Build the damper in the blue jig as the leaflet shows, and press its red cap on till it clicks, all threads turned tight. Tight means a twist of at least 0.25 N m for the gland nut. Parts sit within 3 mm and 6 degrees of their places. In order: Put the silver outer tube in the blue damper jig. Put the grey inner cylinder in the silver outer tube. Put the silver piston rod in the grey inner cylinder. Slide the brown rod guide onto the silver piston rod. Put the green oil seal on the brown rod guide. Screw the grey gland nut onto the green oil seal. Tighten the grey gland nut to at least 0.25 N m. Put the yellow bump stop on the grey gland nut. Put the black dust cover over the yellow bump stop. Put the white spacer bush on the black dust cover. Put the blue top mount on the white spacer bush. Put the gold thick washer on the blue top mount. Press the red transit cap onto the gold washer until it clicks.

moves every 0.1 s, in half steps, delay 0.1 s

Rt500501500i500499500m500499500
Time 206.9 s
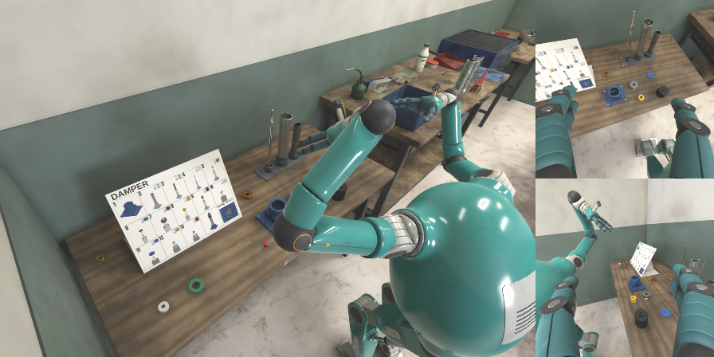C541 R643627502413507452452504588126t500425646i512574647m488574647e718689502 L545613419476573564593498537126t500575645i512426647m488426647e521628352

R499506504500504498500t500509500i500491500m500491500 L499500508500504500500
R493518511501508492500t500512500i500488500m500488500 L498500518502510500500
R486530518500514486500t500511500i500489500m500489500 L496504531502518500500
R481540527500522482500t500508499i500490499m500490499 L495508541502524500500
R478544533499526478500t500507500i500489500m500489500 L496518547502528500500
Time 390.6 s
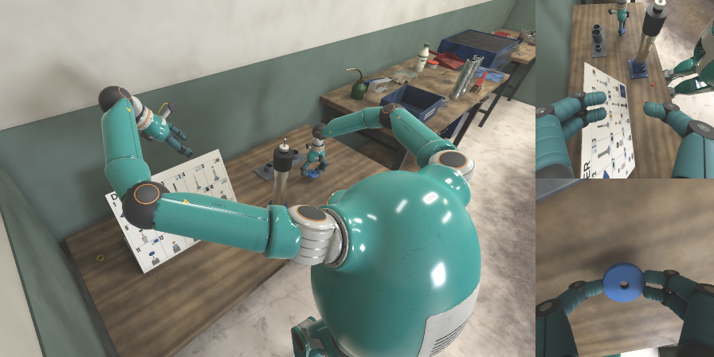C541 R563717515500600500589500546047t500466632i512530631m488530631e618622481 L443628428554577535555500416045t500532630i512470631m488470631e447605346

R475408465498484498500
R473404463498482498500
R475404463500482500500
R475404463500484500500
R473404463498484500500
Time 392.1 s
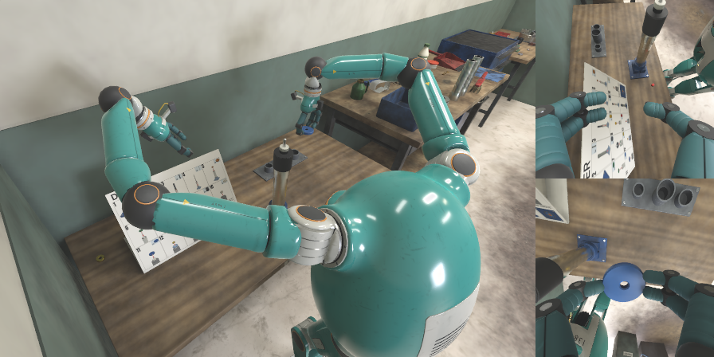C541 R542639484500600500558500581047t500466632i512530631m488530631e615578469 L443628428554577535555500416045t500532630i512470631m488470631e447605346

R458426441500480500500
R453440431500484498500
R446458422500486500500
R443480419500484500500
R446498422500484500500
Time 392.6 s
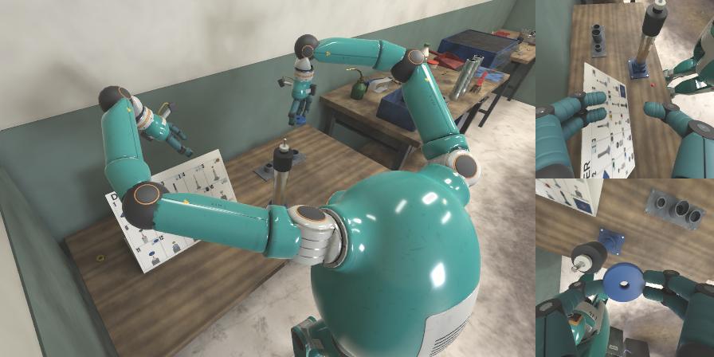C541 R528621463500600500542500591047t500466632i512530631m488530631e601571458 L443628428554577535555500416045t500532630i512470631m488470631e447606346

R455510433498486500500
R472522457498488500500e474504487
R488528481500492500500e490506497
R497520494e500504502
R500510500e502504504
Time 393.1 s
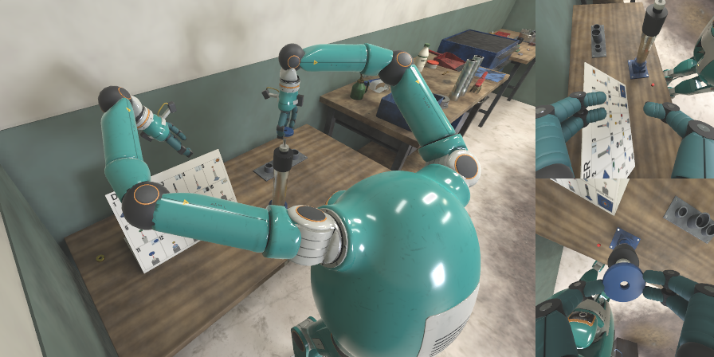C541 R520625451501600500532500595047t500466632i512530631m488530631e594572455 L443628428554577535555500416045t500532630i512470631m488470631e447605346

Re504498499
hold
hold
R500504498504500498500
R502508498507500493500
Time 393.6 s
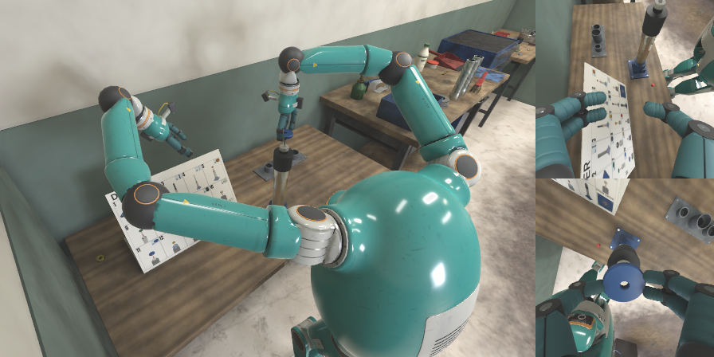C541 R520626451500600500532500595047t500466632i512530631m488530631e594571455 L443628428554577535555500416045t500532630i512470631m488470631e447605346

R501510496507500493500
R500512498505500495500
R502516500
R502518500500500498500
R500524500
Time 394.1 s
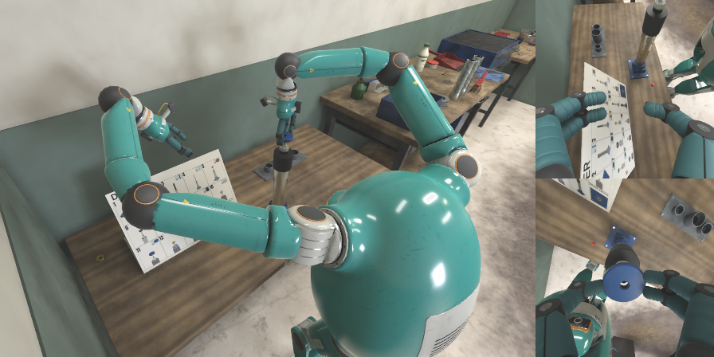C541 R520629451505600505532493595047t500466632i512530631m488530631e592572454 L443628428554577535555500416045t500532630i512470631m488470631e447605346

R500530498
R500528498t500507499i500491497m500494499
R500522500
R500512500
hold
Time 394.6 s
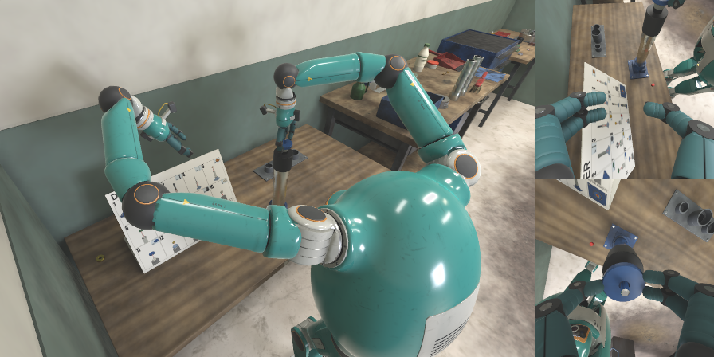C541 R520636450506600505531494595047t500465632i512530631m488530631e591574455 L443628428554577535555500416045t500532630i512470631m488470631e447605346

hold
hold
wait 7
Rt500506498i500493497m500496499 L496504499498494500500t500497500i500503500m500503500
Rt500502500i500497499m500498500 L491510495494488501500t500496499i500502499m500502499
Rt500499501i500501500m500501500 L489516491490480501500t500497500i500502500m500503500
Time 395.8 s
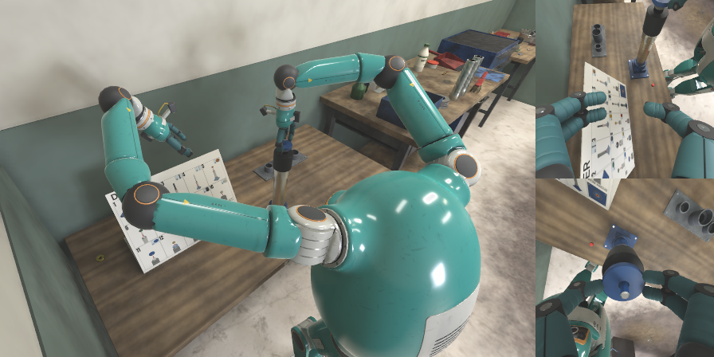C541 R520636451505600505532494595047t500465632i512530631m488530631e591574455 L443628428552577536557499418043t500531630i512471631m488471631e447605345

Rt500498502i500502500m500502500 L487522492488474502500t500497499i500502499m500502499
Rt500497504i500504501m500504501 L483524490486472502500t500501500i500500501m500500501
Rt500496506i500505504m500505504 L480524488486470502500t500500501i500501500m500501500
Rt500495507i500507508m500507508 L478524489486468502500
R500498500t500498503i500506508m500506508 L478522489484468502500
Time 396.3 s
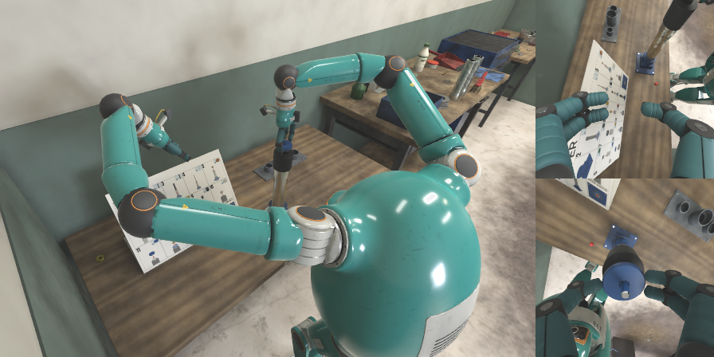C541 R520636450505600505532494595054t500462636i512533632m488533633e591574455 L439634426543582538574492433040t500529629i512472631m488472631e448605340

R500480500t500499501 L478522489484468502500
R500458500t500501499m500501502 L476520489484468504500t500500499
R502436502500498502500t500499500 L476518487484468504500
R511426511501496504500t500501499 L476516487486468502500
R543442533499490510500e563474518 L474516487484468502500
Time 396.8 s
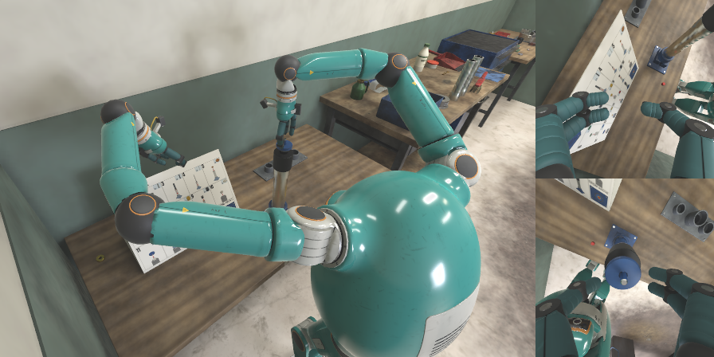C541 R521625451504600505530494595063t500459640i512539640m488539640e593570454 L431640422528589536592485464039t500529629i512473631m488473631e448604336

R573470553498484516500t500501499e604486543 L474516487484468502500
R589486563497480521500e626500552 L474512487484468504500
R589488565497480521500e627512546 L470514484484468504500
R587486564497480521500e625518534 L465512482484470502500
R587486562497480521500 L463510482486468502500
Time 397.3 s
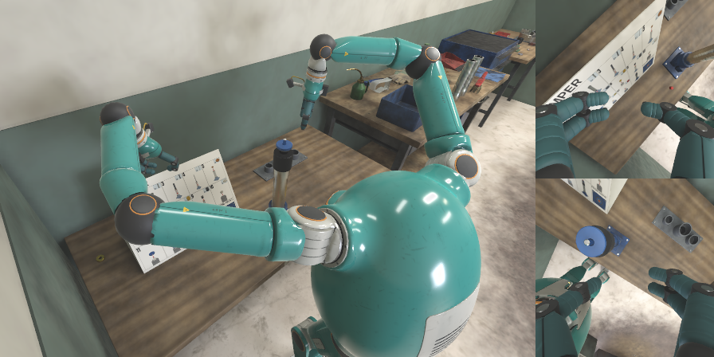C541 R538618464489599503517499599062t500460639i512539640m488539640e619570464 L424644418518594530598484493039t500529629i512473631m488473631e448604336

R587488564497480521500 L463510482484468504500
R587488565497480521500 L461510481484468504500
R587488565497480521500 L459508481484468502500
R585488564497482521500e588532493 L457506479484470502500
R585488564497482521500e579530488 L455504480484470504500
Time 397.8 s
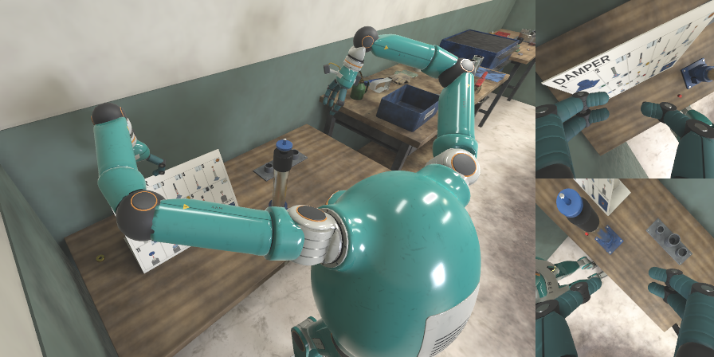C541 R565614483467594495496504600062t500460639i512539640m488539640e655581467 L412647412508598519595487528039t500529629i512473631m488473631e448604340

R585486566499480520500e565532490 L455502480484468504500
R587488567499480520500e555530489 L455500480484468504500
R585488566497480521500e545526488 L455500480484470504500
R585488566497480521500e530522494 L457500481486472502500
R583488564499480520500 L464500484488474502500
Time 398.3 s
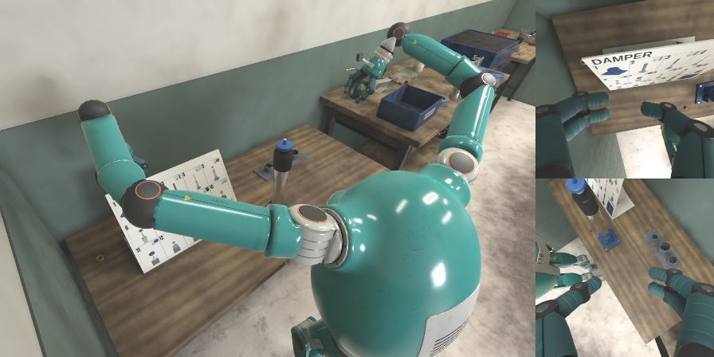C541 R588611501451586485476504597062t500460639i512539640m488539640e670589464 L400647405502600506583495556039t500529629i512473631m488473631e448604349

R578490559498482518500 L472502487490480503500
R567490552498484516500 L481500492494488503500
R551492540500488512500 L489498495496494501500
R534496528501492506500
R518498514500496502500
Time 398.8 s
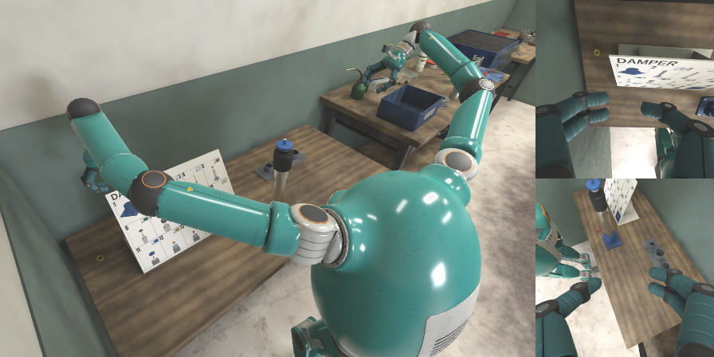C541 R605608514441577476463501593062t500460639i512539640m488539640e669592466 L394647403501600500575499567039t500529629i512473631m488473631e448604354

hold
R500500500500500500500
hold
hold
B501504500
B503510500
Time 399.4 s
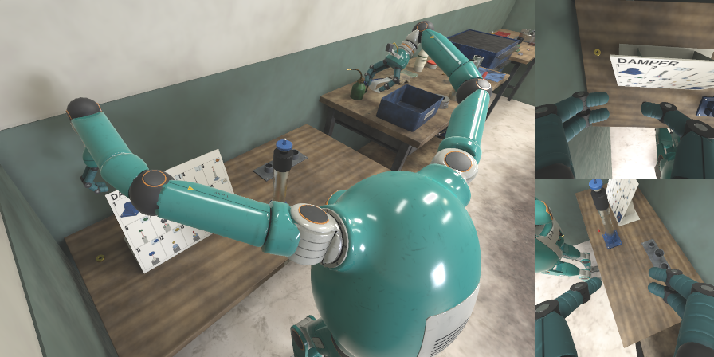C541 R608608516441577475461500592062t500460639i512539640m488539640e668592467 L394647403500600500575500567039t500529629i512473631m488473631e448604354

B504516500
B506522500
B507528500
B508531500
L498502498 B509533500
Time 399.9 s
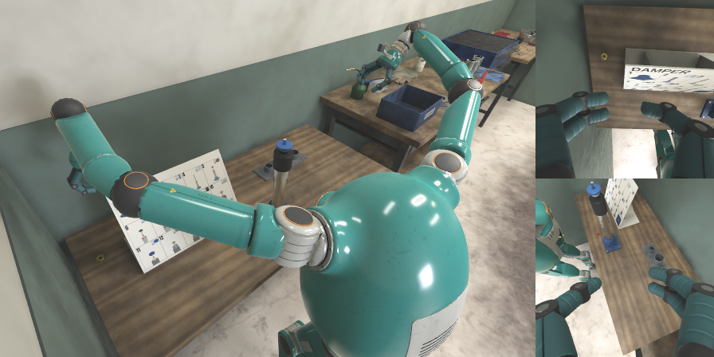C541 R598608513441577475461500592062t500460639i512539640m488539640e658592464 L385647401500600500575500567039t500529629i512473631m488473631e438604352

B509533500
B508532500
B508529501
B507526501
B505521500
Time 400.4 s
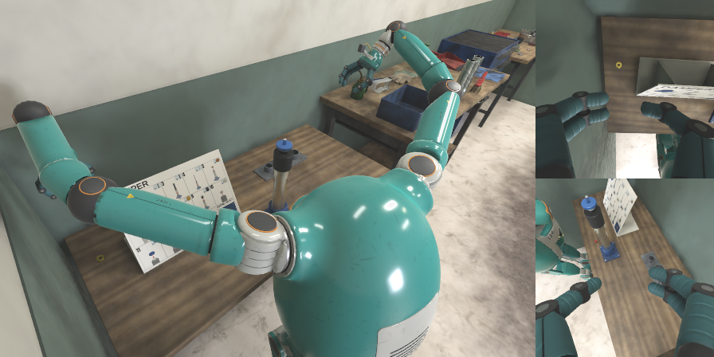C541 R578608509441577475461500592062t500460639i512539640m488539640e638592460 L365648395501600500575500567039t500529629i512473631m488473631e418604347

B504515500
B502508500
hold
hold
hold
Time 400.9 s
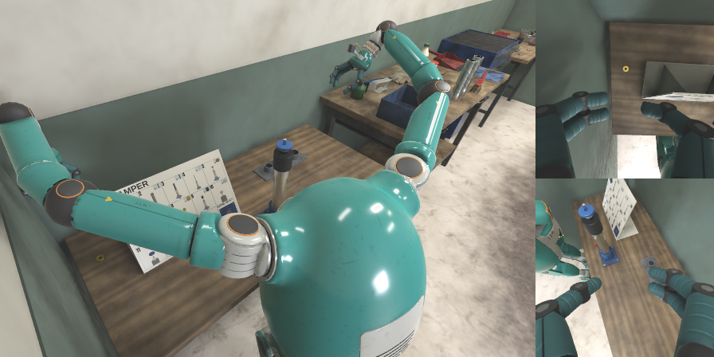C541 R572608507441577475461500592062t500460639i512539640m488539640e633592459 L359648394501600500575500567039t500529629i512473631m488473631e413604346

hold
hold
hold
hold
L502520500
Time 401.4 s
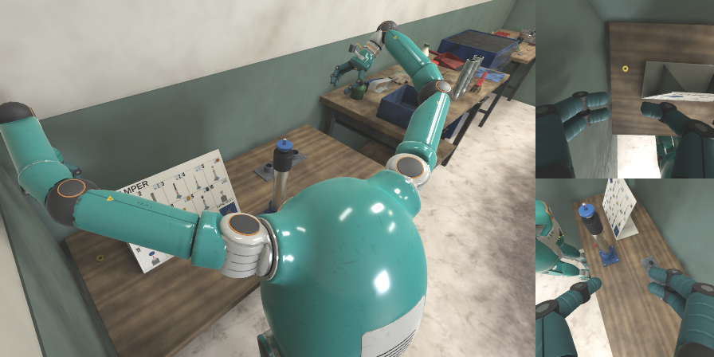C541 R573608507441577475461500592062t500460639i512539640m488539640e633592459 L359648394500600500575500567039t500529629i512473631m488473631e413604346

L504544499
L504566498
L504582499
L504596499
L504600499
